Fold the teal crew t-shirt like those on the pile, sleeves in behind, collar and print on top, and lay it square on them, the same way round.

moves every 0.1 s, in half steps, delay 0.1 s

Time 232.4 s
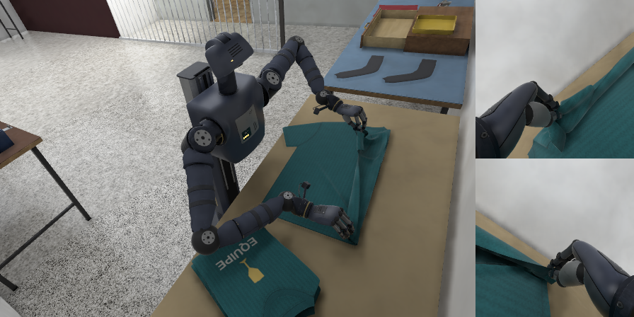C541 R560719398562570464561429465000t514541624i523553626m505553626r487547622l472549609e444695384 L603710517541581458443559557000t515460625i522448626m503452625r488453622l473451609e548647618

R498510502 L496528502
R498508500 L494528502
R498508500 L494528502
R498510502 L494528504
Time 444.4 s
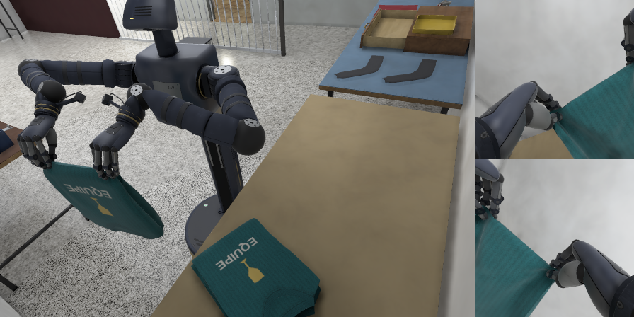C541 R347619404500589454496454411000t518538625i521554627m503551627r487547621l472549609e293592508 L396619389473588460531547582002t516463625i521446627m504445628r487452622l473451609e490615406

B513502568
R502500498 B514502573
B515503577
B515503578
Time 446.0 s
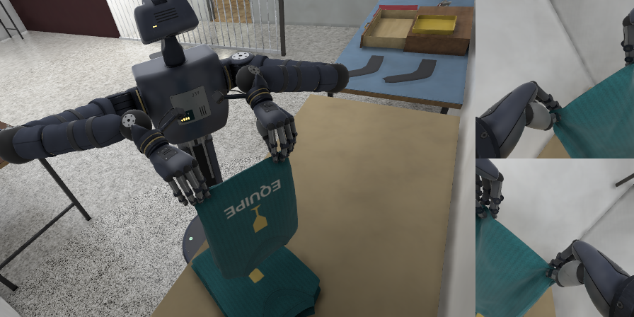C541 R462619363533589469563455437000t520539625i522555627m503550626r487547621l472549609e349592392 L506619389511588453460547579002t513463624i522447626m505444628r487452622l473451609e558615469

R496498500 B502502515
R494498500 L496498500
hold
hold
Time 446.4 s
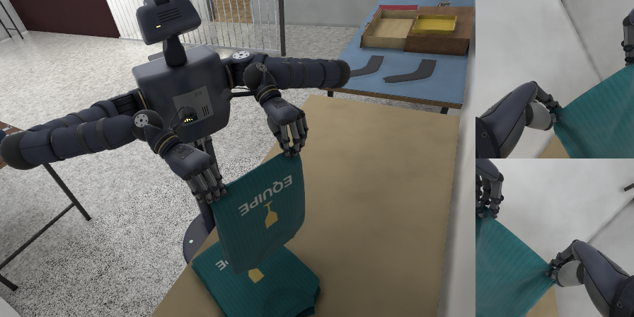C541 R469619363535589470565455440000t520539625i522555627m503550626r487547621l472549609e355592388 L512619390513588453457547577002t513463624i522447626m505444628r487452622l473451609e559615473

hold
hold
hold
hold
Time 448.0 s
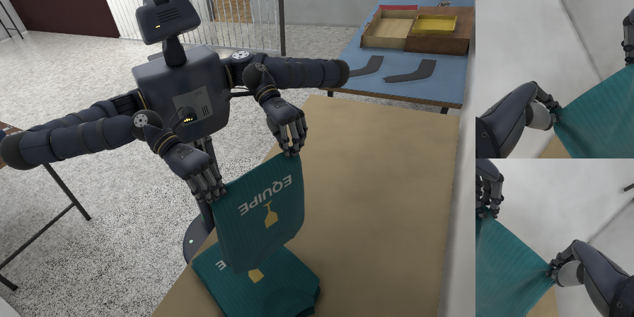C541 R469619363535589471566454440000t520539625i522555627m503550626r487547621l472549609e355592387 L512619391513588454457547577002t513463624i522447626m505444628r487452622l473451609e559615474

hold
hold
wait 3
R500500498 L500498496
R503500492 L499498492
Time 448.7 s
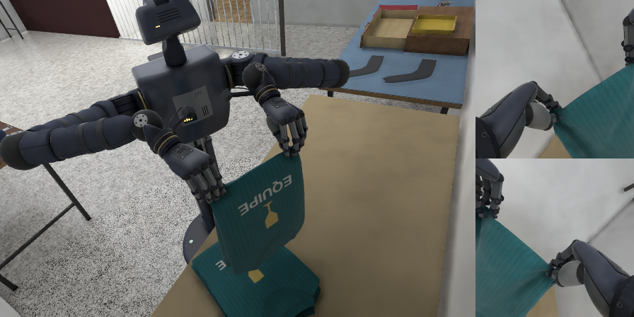C541 R469619363535589471566454440000t520539625i522555627m503550626r487547621l472549609e355592387 L512619391513588454457547577002t513462624i522447626m505444628r487452622l473451609e559615474

R503500486 L501500486
R504500480500498500500 L504500480
R506498474 L504500476
R506498470 L504498472500498500500
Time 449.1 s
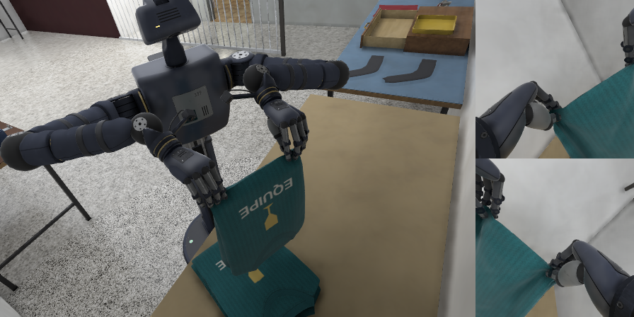C541 R470619360535589471566454440000t520539625i522555627m503550626r487547621l472549609e356593387 L512619387513588454457547577002t513462624i522447626m505444628r487452622l473451609e559615472

R507498464500498498500 L506498468
R509498461 L507498462500498500500
R511498455498498500500 L509500459
R512500453498498500500e516498495 L509500457500498500500
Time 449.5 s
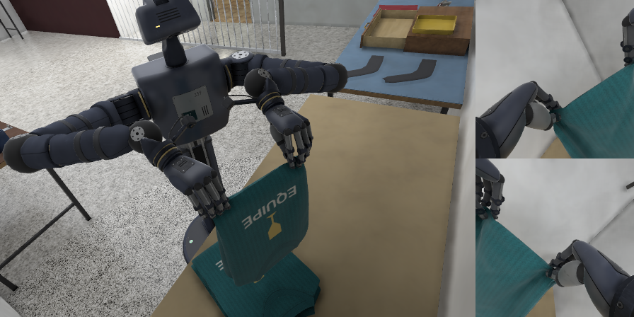C541 R472619352536589471567454441000t520539625i522555627m503550626r487547621l472549609e357594386 L514619380514588454456547576002t513462624i522447626m505444628r487452622l473451609e557616469

R514500453 L511498457498496500500
R513498455498498498500 L511498457
R514498453e508506495 L511498457e489494483
R514498453500498500500e523500494 L513500457500498498500
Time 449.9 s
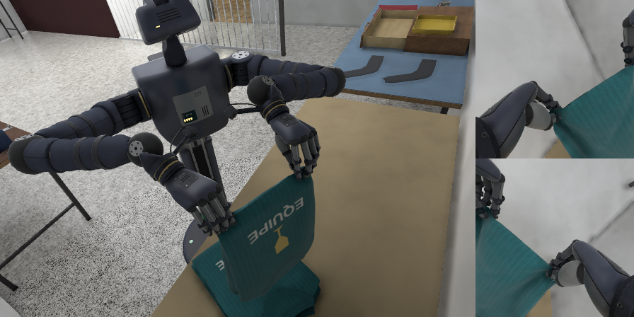C541 R475619341537588471567453442000t520539625i522555627m503550626r487547621l472549609e361594385 L516619370515588454454547575002t513462624i522447626m505444628r487452622l473451609e554616464

R515500455500498500500e527498494 L515498457498498498500
R515500455 L515500457
R517498455 L515498459498498500500
R517498457498498500500 L515500459
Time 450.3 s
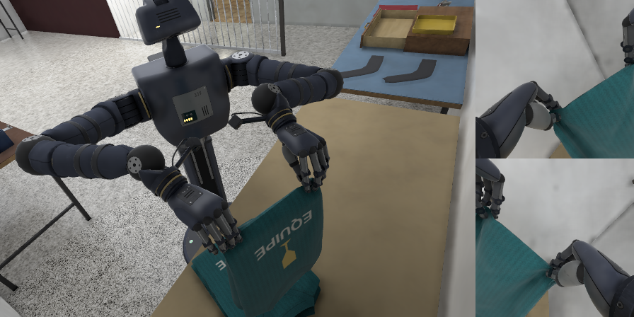C541 R478619331537588472568453443000t520539625i522555627m503550626r487547621l472549609e366594383 L519619360516587454454548575002t512462624i522447626m505444628r487452622l473451609e551615460

R517498455 L515500457
R520500453 L517502455
R522504450498500498500 L522504452498498498500e483496483
R524506448 L524506450
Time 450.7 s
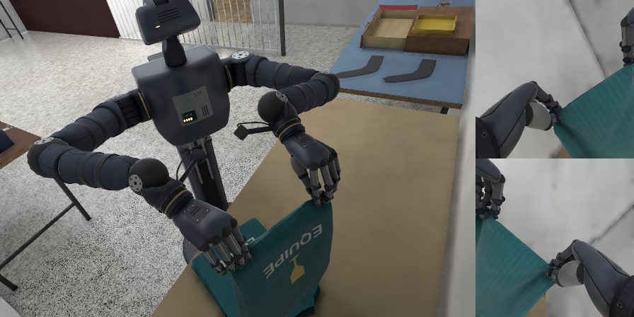C541 R482619321537588471568453444000t520539625i522555627m503550626r487547621l472549609e374596381 L523619350516587454453548574002t512462624i522447626m505444628r487452622l473451609e547615456

R526510450498498498500 L524506452
R526510452 L524512454498498500500
R521514457 L521514461
R519516467 L516514469
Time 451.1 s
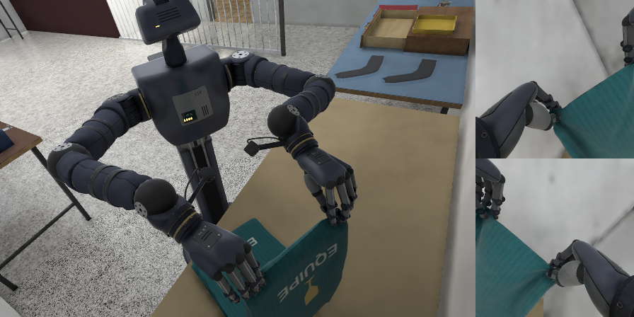C541 R488621310539588471568452445000t520539625i522555627m503550626r487547621l472549609e384600380 L528622340518587453453549573002t512462624i522447626m505444628r487452622l473451609e543615451

R511518481498500500500 L511516481
R507520490 L507522490498500500500
R502528496e502508500 L502528498
R500534498e500510498 L502534498
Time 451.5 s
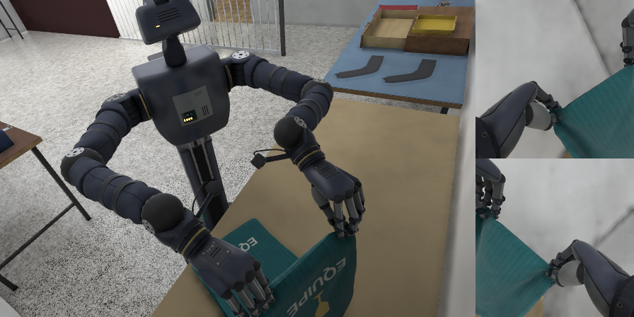C541 R490626306539588471568452445000t520539625i522555627m503550626r487547621l472549609e390604379 L530626336518586453453550573002t512462624i522447626m505444628r487452622l473451609e541617449

R500536498e498512498 L502536498e506514504
R500536498 L502536500
R500530500 L500532500
R500524502 L500526500
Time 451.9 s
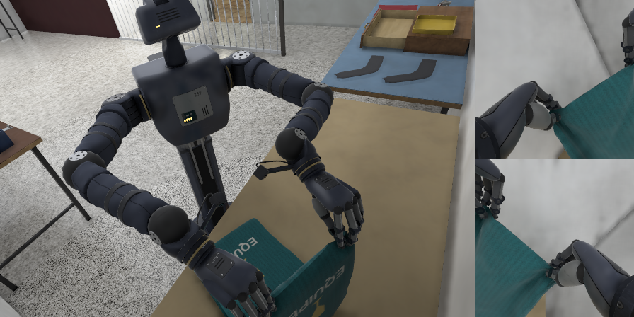C541 R491634305538588471569452445000t520539625i522555627m503550626r487547621l472549609e390606379 L531634335518586453453550573002t512462624i522447626m505444628r487452622l473451609e541621450

R500518502 L500518502
R500514502 L500512502
L500506502
hold
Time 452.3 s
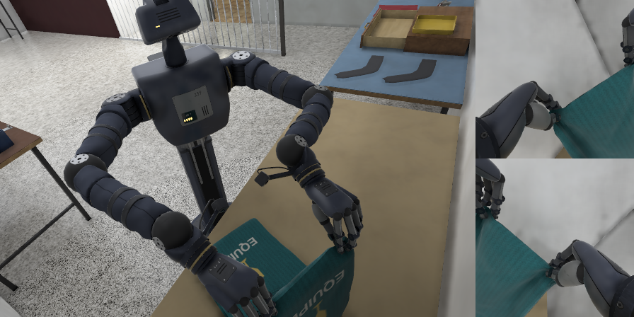C541 R491638305539587471568452446000t520539625i522555627m503550626r487547621l472549609e390608379 L531638335518586453453550573002t512462624i522447626m505444628r487452622l473451609e541624450

R498498500
hold
hold
hold
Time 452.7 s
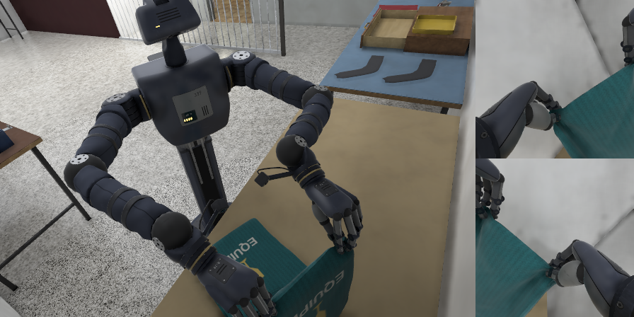C541 R490638305539587471568452446000t520539625i522555627m503550626r487547621l472549609e390608379 L531638335518586453453550573002t512462624i522447626m505444628r487452622l473451609e541624450

hold
hold
hold
hold
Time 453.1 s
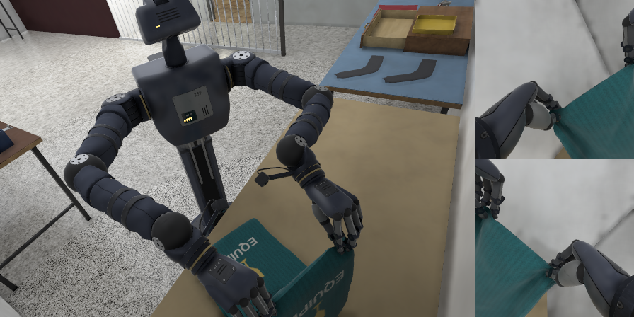C541 R490638305539587471568452445000t520539625i522555627m503550626r487547621l472549609e390608379 L531638335518586453453550573002t512462624i522447626m505444628r487452622l473451609e541624450

hold
hold
hold
hold
hold
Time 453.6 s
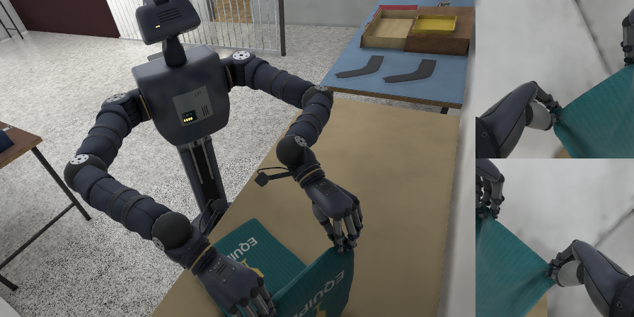C541 R490638305539587471568452445000t520539625i522555627m503550626r487547621l472549609e390608379 L531638335518586453453550573002t512462624i522447626m505444628r487452622l473451609e541624450

hold
hold
R498500504 L498498504
R495502508 L495500508
R491504511 L491504511
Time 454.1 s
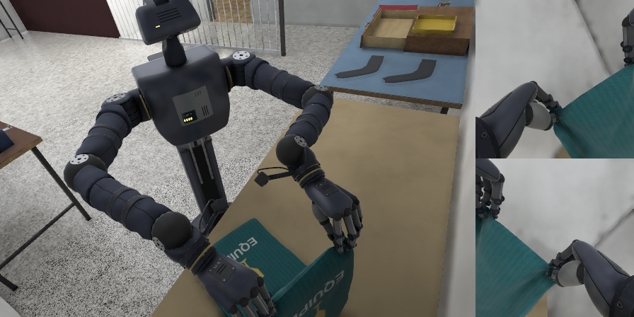C541 R490638306539588471568452445000t520539625i522555627m503550626r487547621l472549609e390608378 L531638336518586453453550573002t512462624i522447626m505444628r487452622l473451609e542624450

R489506515 L487506515
R486506521 L487508519
R482506525 L484508523
R480506529 L480506529
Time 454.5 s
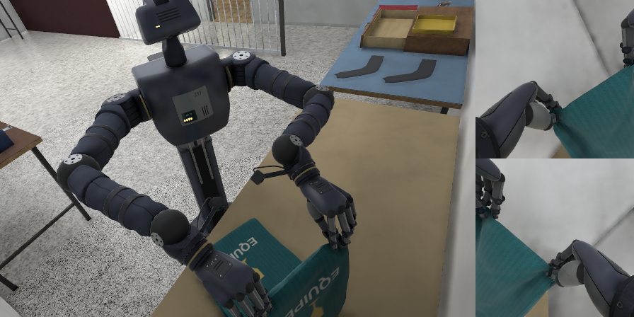C541 R488639309539587471568451445000t520539625i522555627m503550626r487547621l472549609e385608378 L528639339518586452453550573002t512462624i522447626m505444628r487452622l473451609e543625452

R475504532 L475502532e511500511
R473502536498500498500e456492505 L473500536e511498513
R471500538 L471500540498500498500e513504515
R471500540 L471502540e511504513
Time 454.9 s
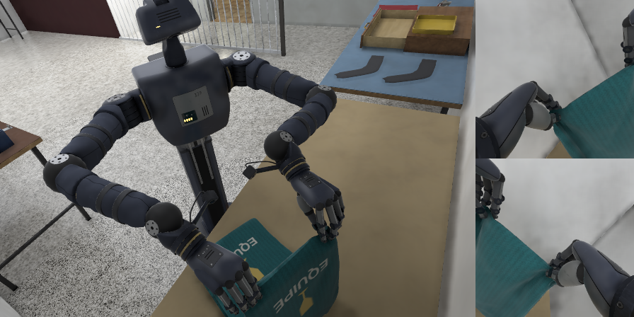C541 R483640315539587470568451446000t520539625i522555627m503550626r487547621l472549609e376606379 L524640345518586452453550573002t512462624i522447626m505444628r487452622l473451609e545626454

R471502540 L473504538
R473506538498498500500 L473506536500500498500
R473512536498498498500 L471510536498500498500
R473518536498500498500 L473516536498500498500
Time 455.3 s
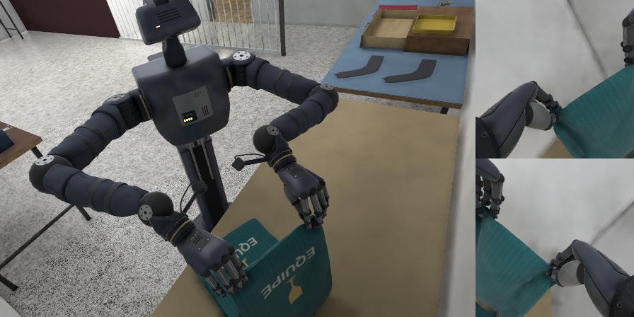C541 R477641323540586469568450447000t520539625i522555627m503550626r487547621l472549609e367608380 L518641353519585451453552572002t512462624i522447626m505444628r487452622l473451609e548627457

R473522536496500498500 L473520536498500498500
R475524536496500498500 L475524534496500498500
R475524532498500498500 L475526532e503514508
R478528530498500498500 L478528530498500498500e502512506
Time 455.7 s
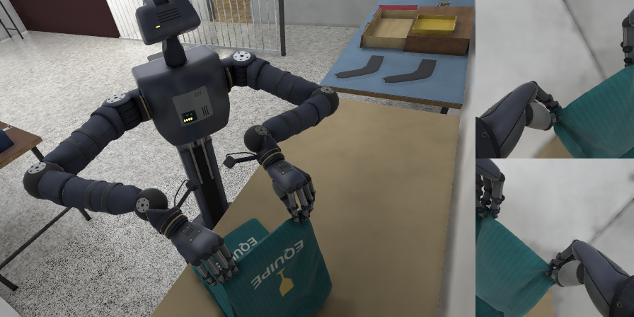C541 R472645330541585467567447448000t520539625i522555627m503550626r487547621l472549609e358614382 L513644360520584449454554571002t512462624i522447626m505444628r487452622l473451609e549632459

R478530530 L478530530498500498500e500518506
R480532531498498498500 L480532531498500498500e500518506
R480532529496498498500 L480532529498500498500
R480534529 L480532529
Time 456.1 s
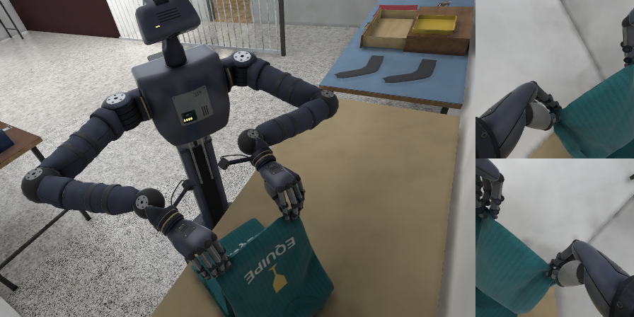C541 R467652337543584466566445449000t520539625i522555627m503550626r487547621l472549609e352620385 L507652367522582447455556570002t512462624i522447626m505444628r487452622l473451609e549635461

R480532529498500498500 L478534526498500498500
R480534527498500498500 L480534527
R480534527498500498500 L480534529498500498500
R478534526498500498500t502545473 L480534529
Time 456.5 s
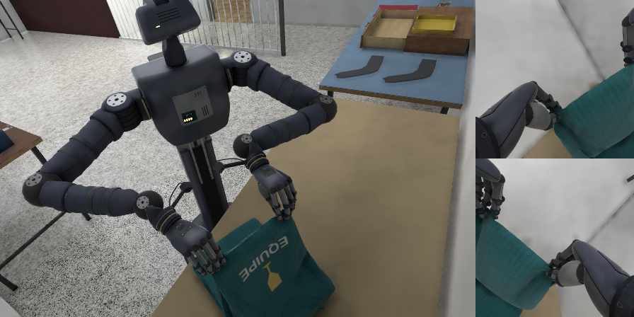C541 R463659343544582464565443450000t520539625i522555627m503549626r487547621l472549609e346627388 L503659373523581446456558569002t512462624i522447626m505444628r487452622l473451609e548640462

R480534529e477520516 L480532527498500498500
R482532527498500500500e481516515 L482530525496500498500
R484530523496500500500e481518515 L482530523
R485526519498500498500e487516513 L484528521
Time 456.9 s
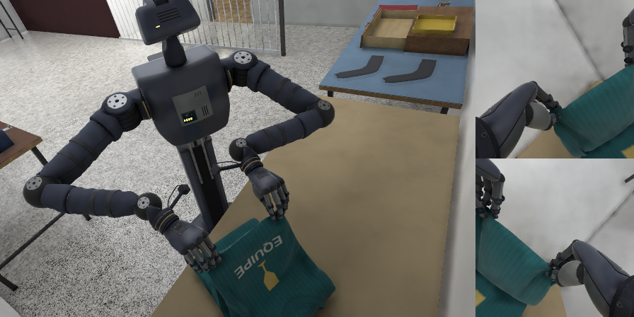C541 R458666349545581463565442451000t520539625i522555627m503549626r487547621l472549609e342631391 L499666379524580444457560567002t512462624i522447626m505444628r487452622l473451609e547645463

R487524517498500498500 L487524517498500500500
R491518515 L489518513498500498500
R491516511 L491514511
R493512508 L495512510
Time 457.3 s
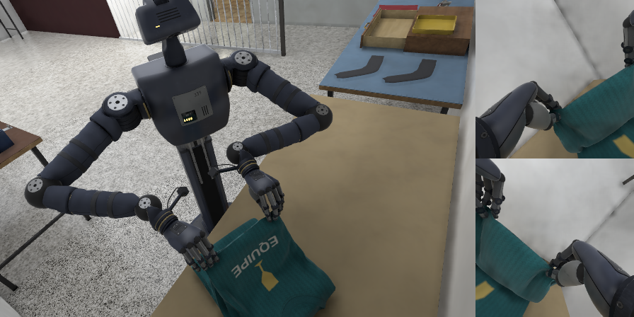C541 R455671353545580461564440451000t520539625i522555627m503549626r487547621l472549609e339635394 L496671383525579443457561567002t512462624i522447626m505444628r487452622l473451609e546649464

R496508506 L495508508e500498498
hold
R500500502 L500500500
hold
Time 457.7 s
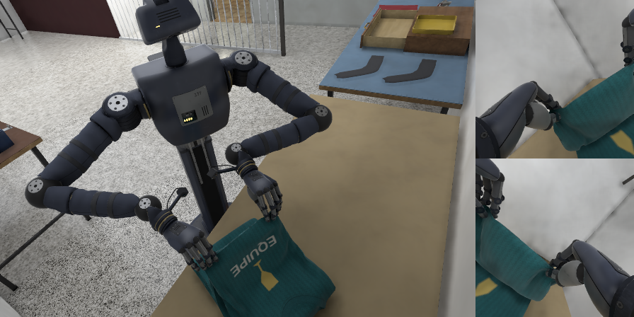C541 R454673354546580461564440452000t520539625i522555627m503549626r487547621l472549609e338636395 L495673384525579443458561567002t512462624i522447626m505444628r487452622l473451609e545649464

hold
hold
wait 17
R498500504498500498500 L498498504498500500500
R495500508 L493498508
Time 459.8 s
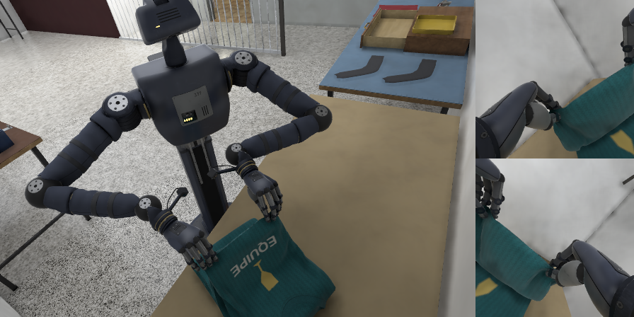C541 R454673354546580461564440452000t520539625i522555627m503549626r487547621l472549609e338636395 L495673384525579443458561567002t512462624i522447626m505444628r487452622l473451609e545649464

R491500513 L491500513
R487500519 L489500519498500498500
R484502523498500500500 L484502523
R482502525496500498500 L482502527498500498500
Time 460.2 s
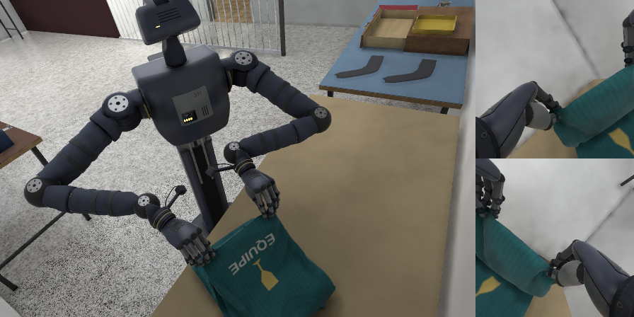C541 R453673356546580461563439452000t520539625i522555627m503549626r487547621l472549609e336636397 L493673386525578442458562566002t512462624i522447626m505444628r487452622l473451609e545650464

R480504531496500498500 L480504529496500498500
R477506532496500498500 L478506530496500498500e490510495
R477506532496500498500 L478508530496500498500
R478508528496500498500 L480508531
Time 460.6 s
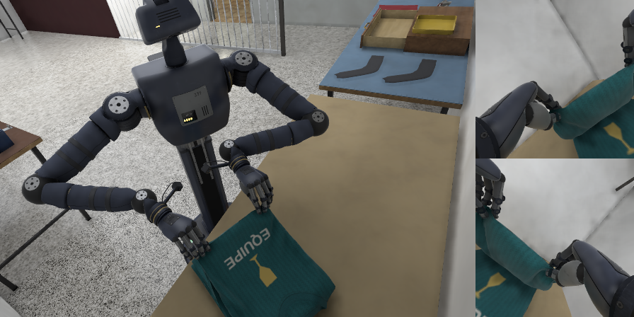C541 R448674363547577458562437454000t520539625i522555627m503549626r487547621l472549609e331637401 L488674393526576440459565564002t512462624i522447626m505444628r487452622l473451609e543653463

R480514529496500496500 L480514529498500498500t509455474i496529485m501520489
R482520527 L482520525496500496500
R482526525496500498500 L482526523496500496500e485530509
R482532523496500498500 L482532523496500498500e484544521
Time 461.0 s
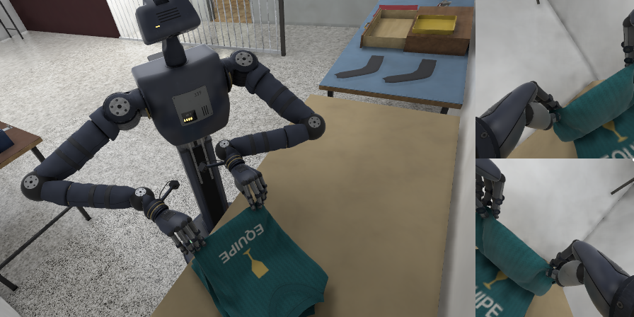C541 R444678369549575456561434455000t520539625i522555627m503549626r487547621l472549609e327638405 L484677399528574438461567563002t512462624i522447627m502444628r487452622l473451609e540657463

R484536523496500496500 L484536523496500498500e484550529
R484538521496500496500 L486538521496500496500e483548533
R484538521496500498500 L487536519494500496500e483546535
R487536519496500498500 L487536519494500498500e483544537
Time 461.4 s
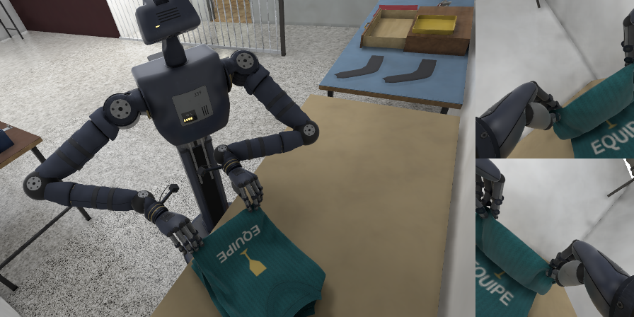C541 R440685374551573454559431457000t520540625i522556627m503549626r487547621l472549609e325641409 L481685403530571436463570561002t512462624i522447627m502444628r487452622l473451609e536667469

R489536517496502498500 L487536517494500498500e483544539
R489536517494500496500e502514504 L489536515494502498500e483540539
R489536515494500496500 L489536515494500496500e483538541
R489536515496500498500 L491538515496500496500e481534541
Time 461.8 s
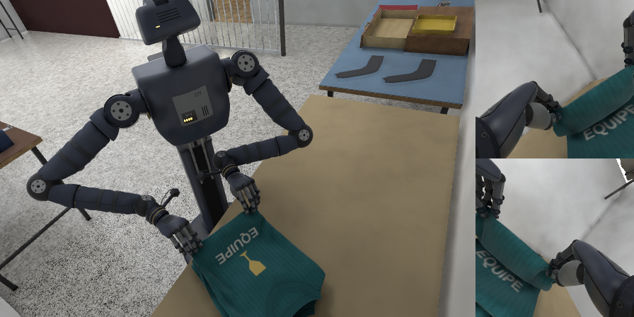C541 R438693377553569451557428460000t520540625i522556627m503549626r487547621l472549609e325644411 L478693407531568433465573558002t512462624i522447627m502444628r487452622l473451609e532676477

R489538515496500498500 L491538515496500498500e481532541
R491538513494500496500 L491538513494500498500e481530539
R493534510 L491534511e484520529
R493530508498500498500 L493528510496500498500
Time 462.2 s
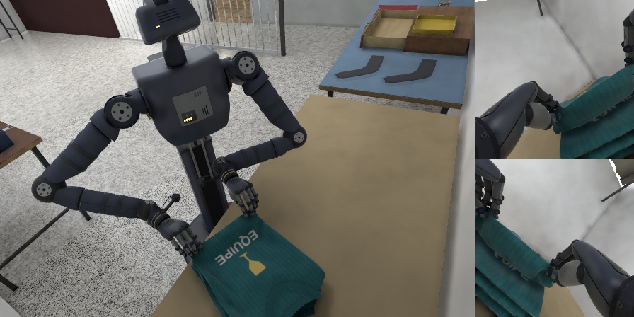C541 R436701380554566449555426462000t520540625i522556627m503549626r487547621l472549609e325648412 L476701410533565431466576556001t512462624i522447627m502444628r487452622l473451609e528683485

R494526506498500498500 L496524506
R496520506 L496522506498500498500
R498514504498500500500 L498514504
R500510504498500500500 L498510504
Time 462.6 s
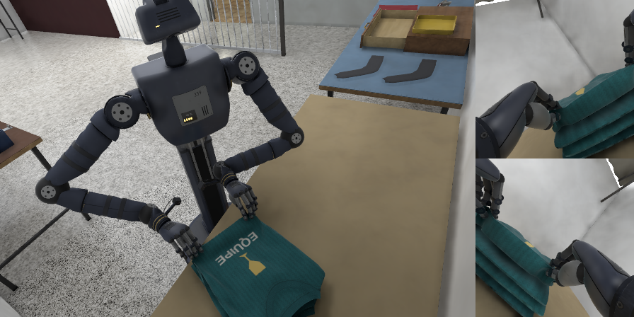C541 R434706381555565448554425463000t520540625i522556627m503549626r487547621l472549609e326651413 L475706411534563430467578554001t512462624i522447627m502444628r487452622l473451609e526685488

hold
hold
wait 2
R500502500498500500500 L500502500498500498500
R498504502496500498500 L500504502496500498500
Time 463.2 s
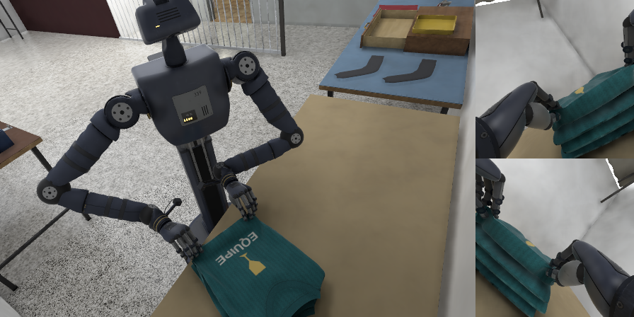C541 R434707382555565447554424463000t520540625i522556627m503549626r487547621l472549609e327652413 L475707411533563430467577554001t512462624i522447627m502444628r487452622l473451609e526685488

R498508502496500496500 L498508502496500498500
R498510504494500496500 L498510504496500498500
R498512504494500496500 L498512504494500496500
R498512504494500496500 L498512504492500495500
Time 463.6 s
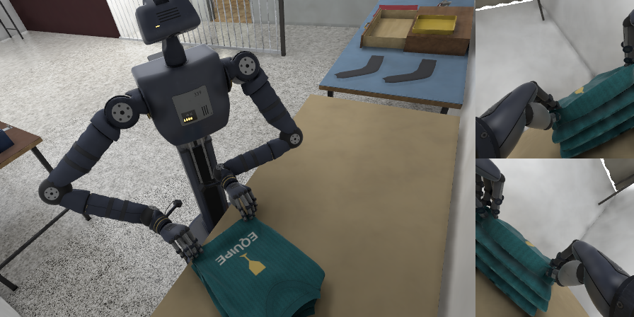C541 R434708382556562445552422466000t520540625i522556627m503549626r487547621l472549609e327653414 L475708412535561428469579552001t512462624i522447627m502444628r487452622l473451609e525686489

R498512504494500496500 L498512504494500496500
R498512504494500498500 L498510504494500496500e493508510
R498508504496500498500 L500510502e493510516
R500506502498500498500 L500508502498500498500e493510517
